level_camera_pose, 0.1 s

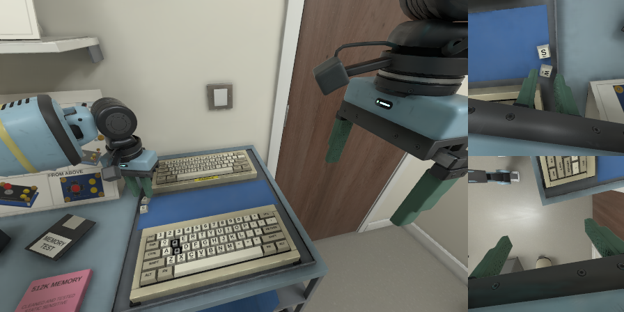R 175 170 190, 0 100 -1, -22 1 97, 110. L -242 358 350, 0 100 0, -100 0 10, 25. Camera 401, 0 57 82, 100 0 0
R544543297500600499478501597110 L440589337500600500400500510025

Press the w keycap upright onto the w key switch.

L440592337
